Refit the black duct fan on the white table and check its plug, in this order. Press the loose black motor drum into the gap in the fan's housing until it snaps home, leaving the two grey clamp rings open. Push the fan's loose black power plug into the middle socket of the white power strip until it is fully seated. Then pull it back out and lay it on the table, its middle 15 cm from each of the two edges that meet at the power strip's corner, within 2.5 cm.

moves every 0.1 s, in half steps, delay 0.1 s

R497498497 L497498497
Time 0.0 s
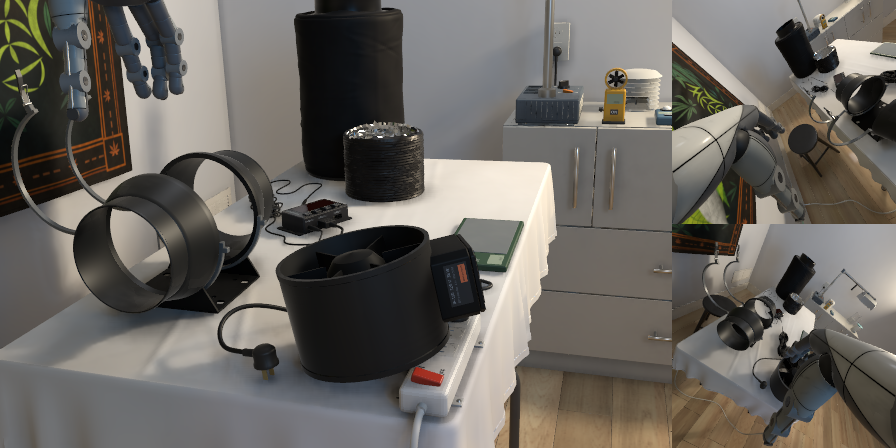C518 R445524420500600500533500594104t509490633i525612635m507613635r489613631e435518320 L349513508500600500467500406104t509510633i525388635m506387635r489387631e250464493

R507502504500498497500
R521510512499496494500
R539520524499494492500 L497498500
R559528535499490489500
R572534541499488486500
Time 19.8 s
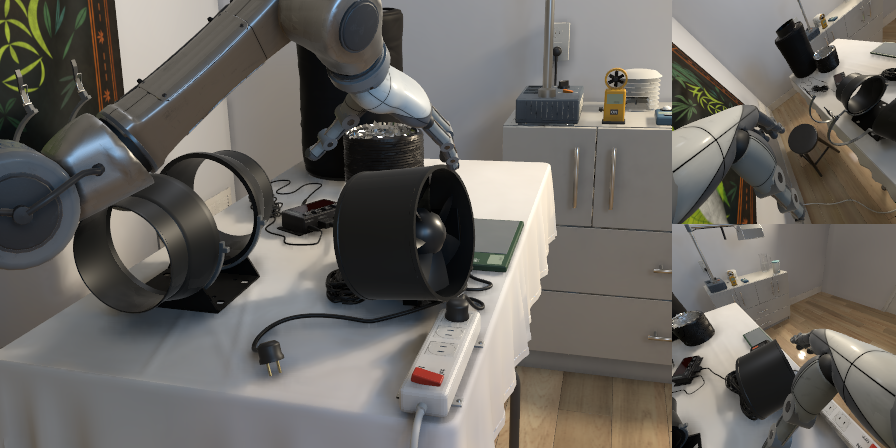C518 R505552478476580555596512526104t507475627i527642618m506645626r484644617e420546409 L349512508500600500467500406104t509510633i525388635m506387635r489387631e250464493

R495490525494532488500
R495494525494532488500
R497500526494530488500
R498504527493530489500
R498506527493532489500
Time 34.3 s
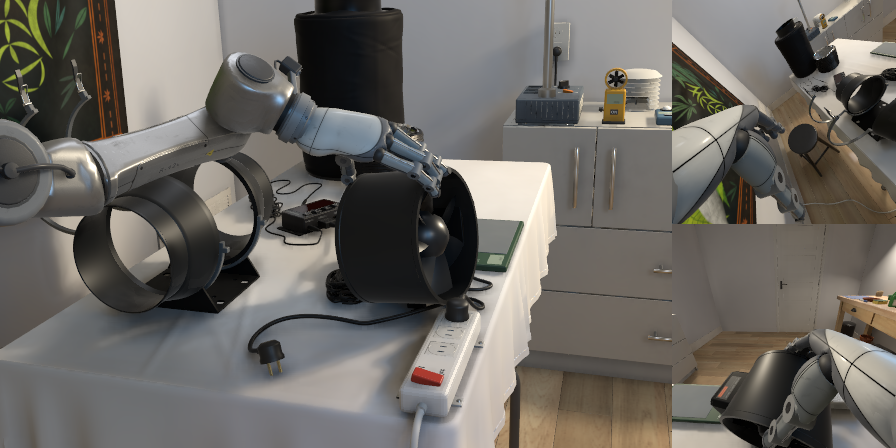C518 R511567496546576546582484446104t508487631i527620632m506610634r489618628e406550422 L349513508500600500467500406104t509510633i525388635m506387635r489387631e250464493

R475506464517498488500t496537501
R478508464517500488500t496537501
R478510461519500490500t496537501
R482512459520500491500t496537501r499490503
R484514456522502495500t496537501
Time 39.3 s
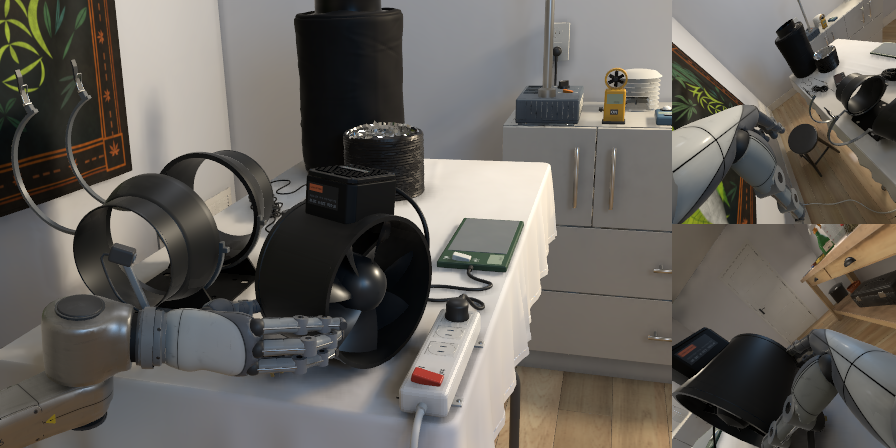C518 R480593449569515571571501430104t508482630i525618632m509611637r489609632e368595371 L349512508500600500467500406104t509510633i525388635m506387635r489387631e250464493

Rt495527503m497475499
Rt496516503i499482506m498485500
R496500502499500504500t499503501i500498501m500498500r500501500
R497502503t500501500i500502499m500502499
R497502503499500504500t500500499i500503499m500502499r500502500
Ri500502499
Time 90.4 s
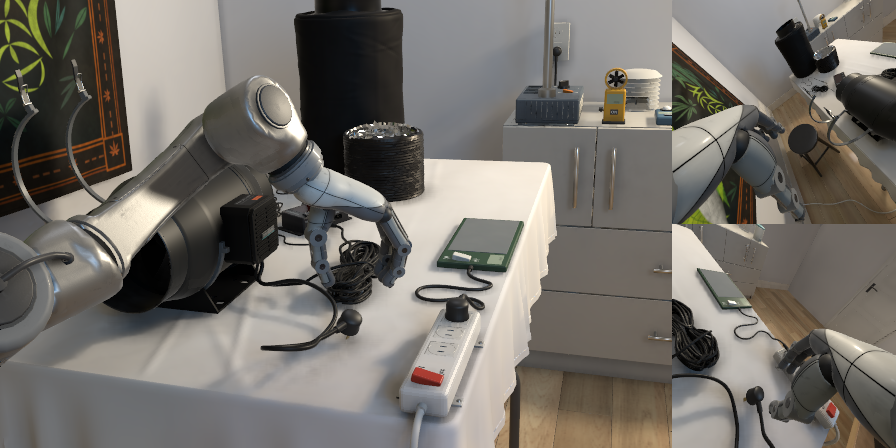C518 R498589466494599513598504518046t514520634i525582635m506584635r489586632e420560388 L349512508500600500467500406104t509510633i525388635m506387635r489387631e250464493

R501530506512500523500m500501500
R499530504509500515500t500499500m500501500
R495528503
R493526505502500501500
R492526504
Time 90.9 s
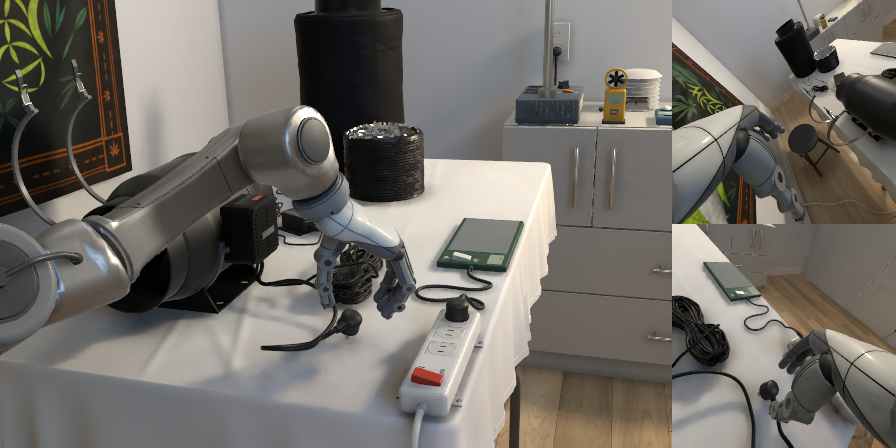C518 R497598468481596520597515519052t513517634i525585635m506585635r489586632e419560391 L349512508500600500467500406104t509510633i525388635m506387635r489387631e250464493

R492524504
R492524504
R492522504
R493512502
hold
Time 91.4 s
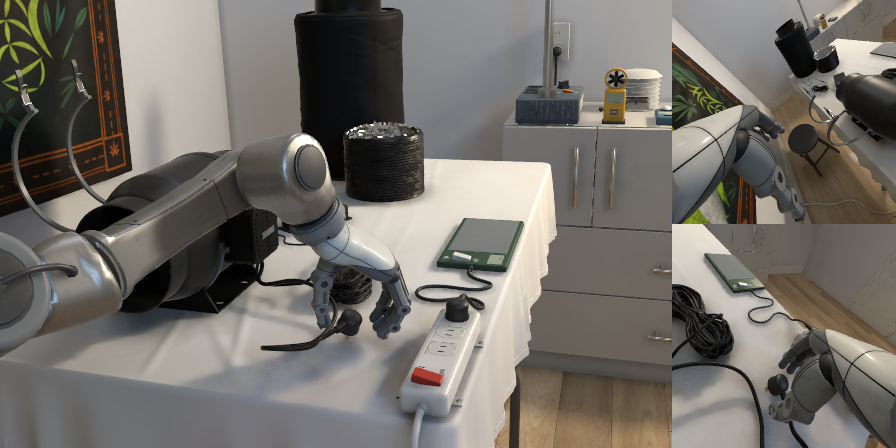C518 R496604469481596520597515519052t513517634i525585635m506585635r489586632e417561392 L349513508500600500467500406104t509510633i525388635m506387635r489387631e250464493

hold
hold
hold
R500496497
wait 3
Rt501504500i500497500m500497500r500496500
Rt501505500i500495500m500495500r500495500
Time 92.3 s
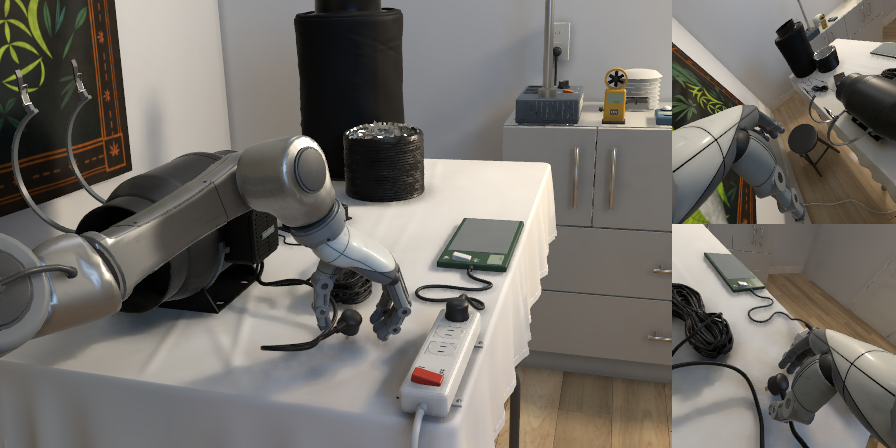C518 R496604469481596520597515519052t513517634i525585635m506585635r489586632e417561391 L349512508500600500467500406104t509510633i525388635m506387635r489387631e250464493

Rr500495500
Rt501504500i500496500m500495500r500495500
Rt501503500i500496500m500495500r500494500
Rt501503500i500496500m500495500r500494500
Rt501503500i500496500m500495500r500494500
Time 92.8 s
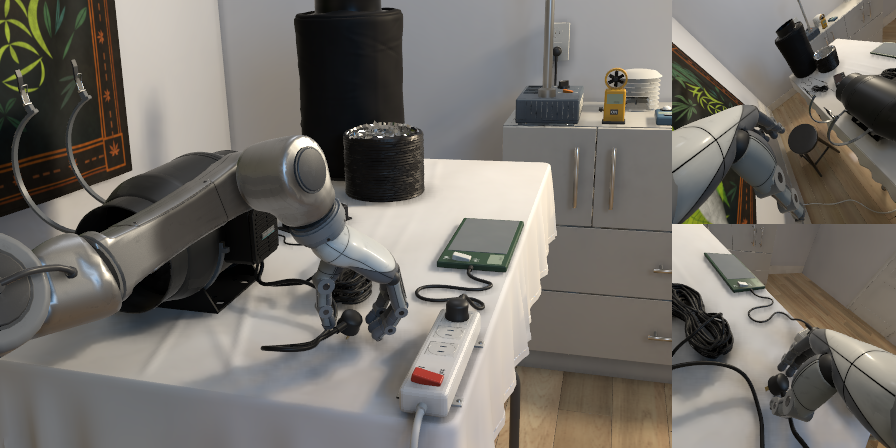C518 R496604469481596520597515519038t514523634i525577635m506577635r489577632e417561391 L349512508500600500467500406104t509510633i525388635m506387635r489387631e250464493

Rt501503500i500496500m500495500r500494500
Rt501503500i500496500m500495500r500494500
Rt501503500i500496500m500495500r500494500
Rt501503500i500496500m500495500r500494500
Rt501504500i500496500m500495500r500494500
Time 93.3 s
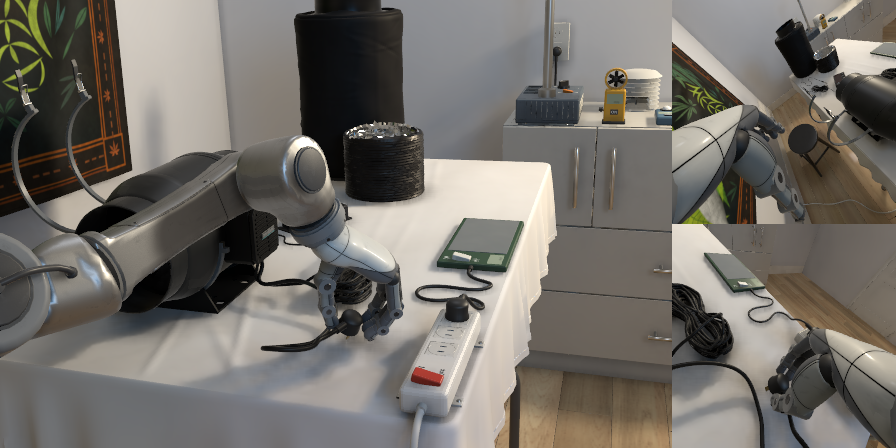C518 R496604469481596520597515519026t515528634i525571635m506569635r489567632e417561391 L349512508500600500467500406104t509510633i525388635m506387635r489387631e250464493

Ri500496500m500495500r500494500
Rt500501500i500499500m500499500r500499500
Rt500507499i500497499m500499499
Rt501513497i499495498m500498498
Rt501516496i499493498m500496498
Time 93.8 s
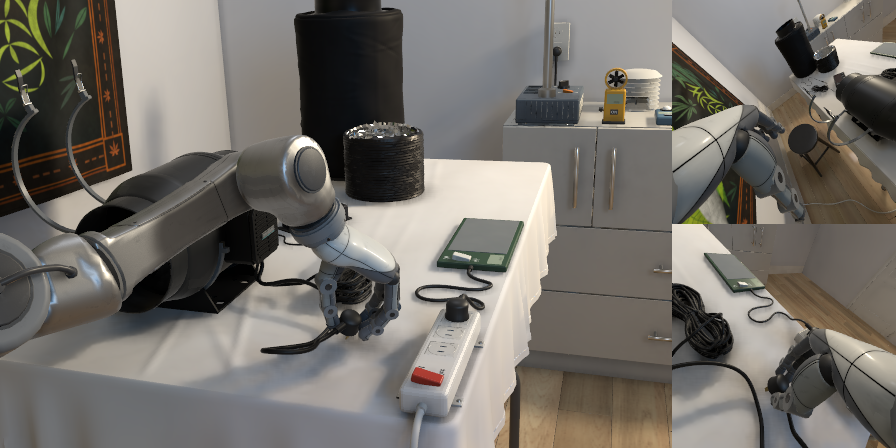C518 R496604469481596520597515519022t515529634i525569635m506567635r489563632e417561391 L349512508500600500467500406104t509510633i525388635m506387635r489387631e250464493

Rt501514496i499492498
Rt501515496i499490497m500494498r500498500
Rt501514496
Rt501514496
Rt501515496
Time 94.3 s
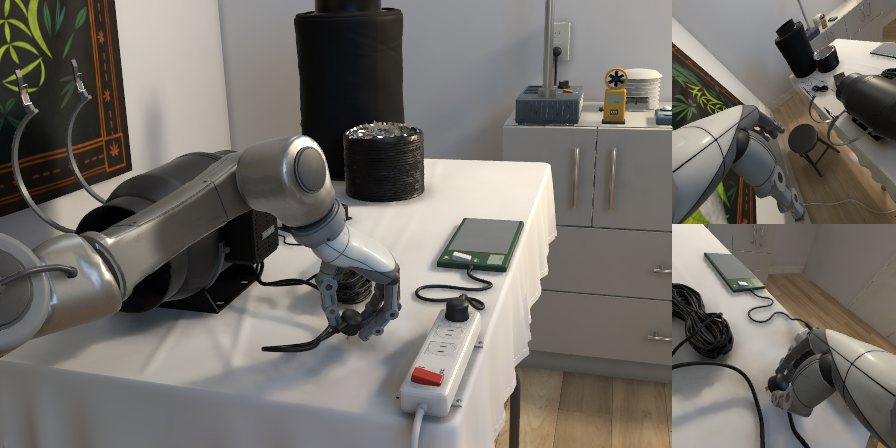C518 R496604469481596520597515519020t515531634i525569635m507566635r489561632e417561391 L349512508500600500467500406104t509510633i525388635m506387635r489387631e250464493

Rt501515496
R504494495500504500500t501515496
R516490487500512500500t501515496
R524488481500518500500t501515496
R527490476500522500500t501515496
R521496481500518500500t501515496
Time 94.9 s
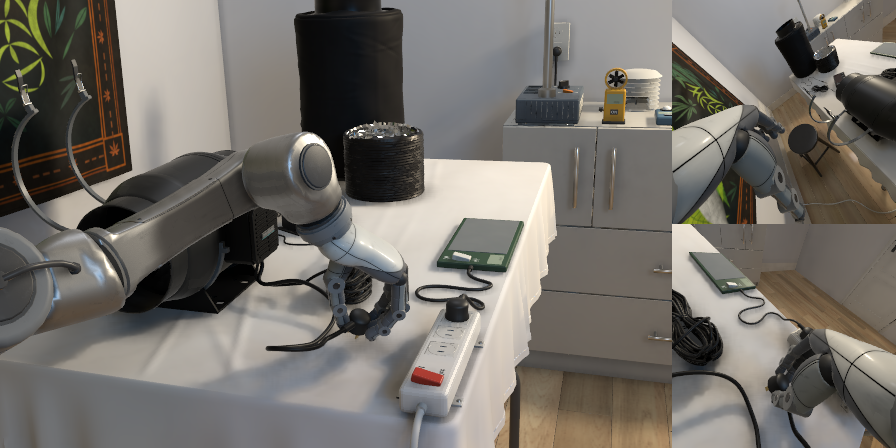C518 R500603466483596522598515509020t515531634i525569635m507566635r489561632e419560392 L349512508500600500467500406104t509510633i525388635m506387635r489387631e250464493

R506500492t501515496
R494502501500500500500t501515496e503496500
R488502506500494497500t501515496
R489502504500494497500t501515496
R492500501500496500500t501515496
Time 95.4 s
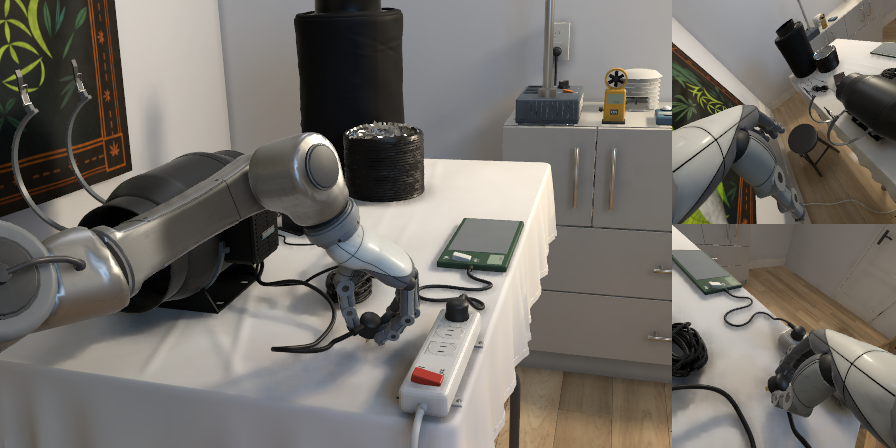C518 R501604466484596522599515506020t515531634i525569635m507566635r489561632e419560391 L349513508500600500467500406104t509510633i525388635m506387635r489387631e250464493

Rt501515496
Rt501515496
Rt501515496
Rt500508498i499495499m500497499
Rt500501500i500499500m500499500
Rt500499500i500501500m500501500r500501500
hold
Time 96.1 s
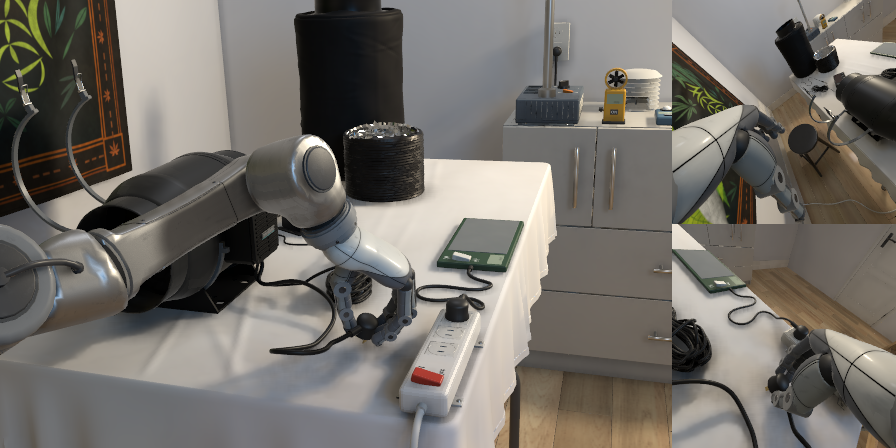C518 R501604466484596522599515507022t515529634i525569635m507567635r489561632e419560391 L349512508500600500467500406104t509510633i525388635m506387635r489387631e250464493

Rt500499500i500501500m500501500r500502500
Ri500501500m500502500r500502500
Rt499495500i500505500m500506500r500506500
Rt499492500i500509500m500511500r500510500
R498496499t498490500i500511500m500513500r500515500
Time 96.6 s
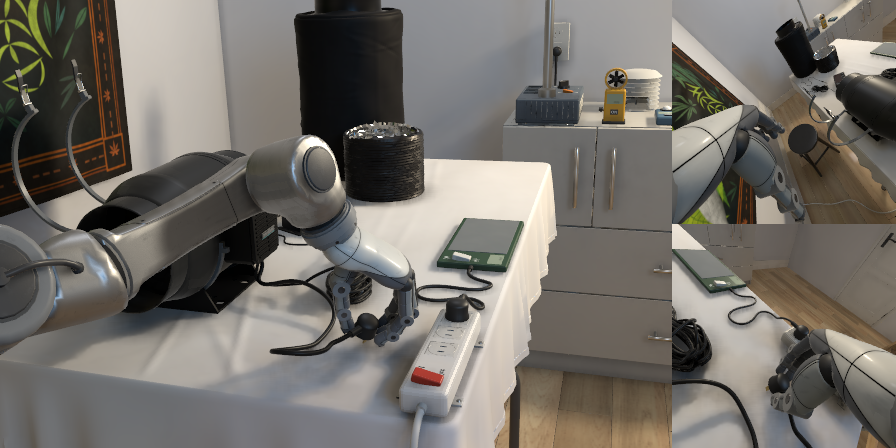C518 R501604466484596522599515507034t514524634i525575635m507574635r489568632e419560391 L349513508500600500467500406104t509510633i525388635m506387635r489387631e250464493

Rt498490500i500511500m500512500r500519500
Rt498490500i500511500m500511500r500516500
Rt498489500i500511500m500511500r500514499
Rt499493500m500508500r500509500
Rr500505500
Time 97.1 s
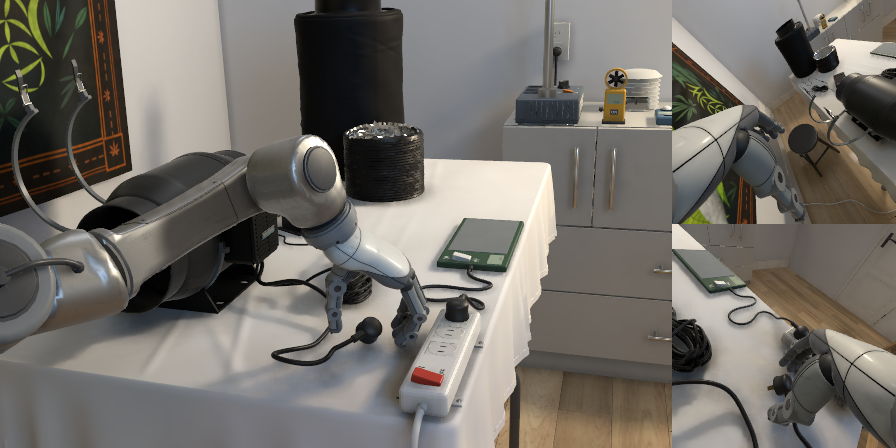C518 R501604466484596522599515507067t512509634i525592635m507592635r489592631e419560391 L349512508500600500467500406104t509510633i525388635m506387635r489387631e250464493

hold
hold
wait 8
R498486496
R501472493
R503458490
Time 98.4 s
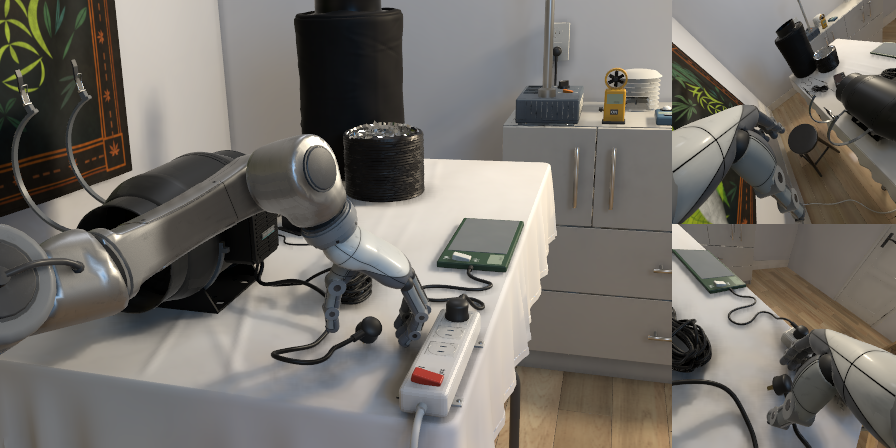C518 R501602465484596522599515507069t512508634i525593635m507593635r489594632e419559391 L349513508500600500467500406104t509510633i525388635m506387635r489387631e250464493

R504446488
R500436484
R491428482
R487422481
R482418480
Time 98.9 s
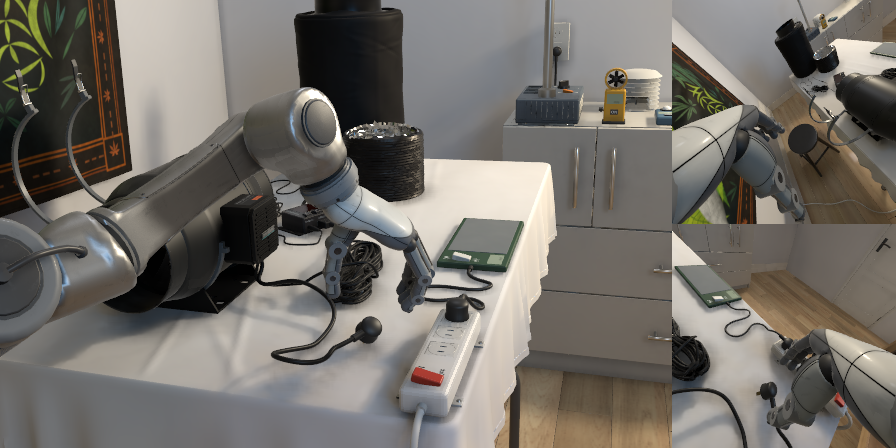C518 R501587462484596522599515507069t512508634i525593635m507593635r489594632e422557388 L349513508500600500467500406104t509510633i525388635m506387635r489387631e250464493

R483428483
R485444487
R491466492
R495484496
R497494497
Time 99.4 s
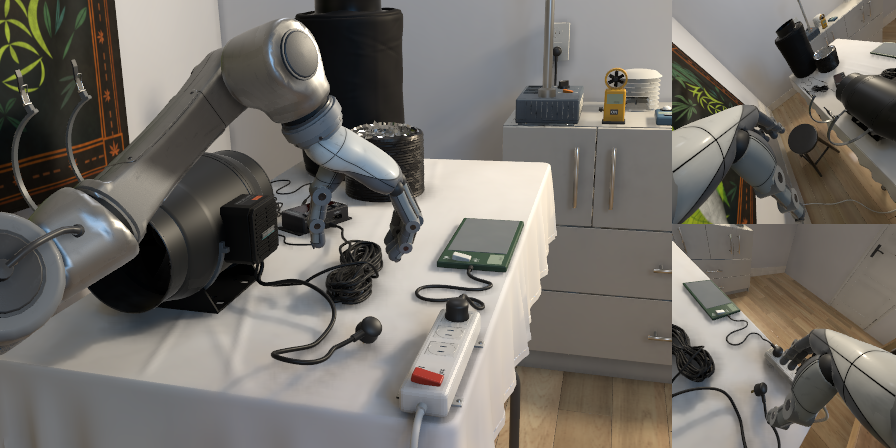C518 R498573459484596522599515507069t512508634i525593635m507593635r489594632e424556387 L349512508500600500467500406104t509510633i525388635m506387635r489387631e250464493

hold
hold
hold
hold
hold
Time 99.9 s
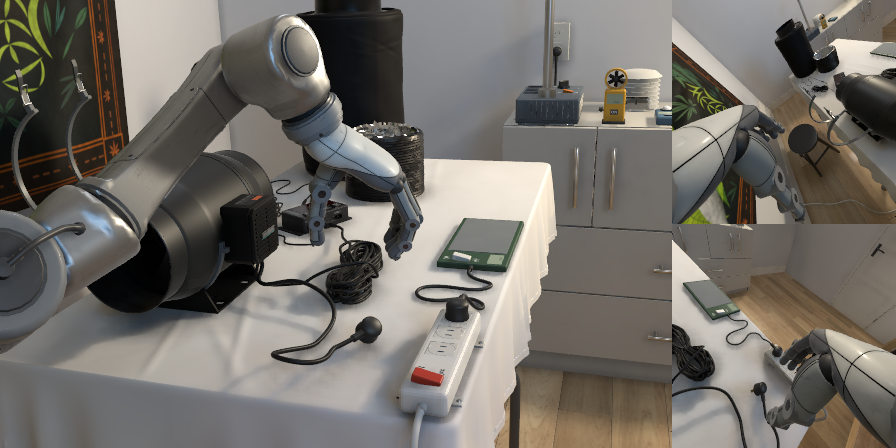C518 R498573459484596522599515507069t512508634i525593635m507593635r489594632e424556387 L349512508500600500467500406104t509510633i525388635m506387635r489387631e250464493

hold
hold
hold
hold
hold
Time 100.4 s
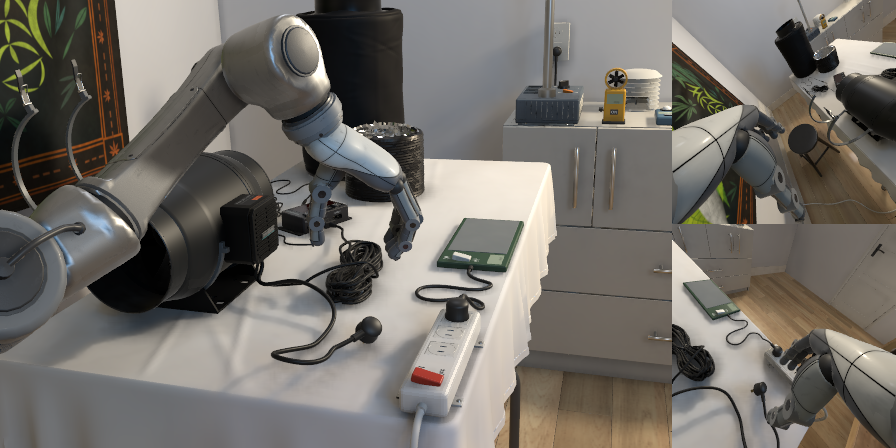C518 R498573459484596522599515507069t512508634i525593635m507593635r489594632e424556387 L349512508500600500467500406104t509510633i525388635m506387635r489387631e250464493

done
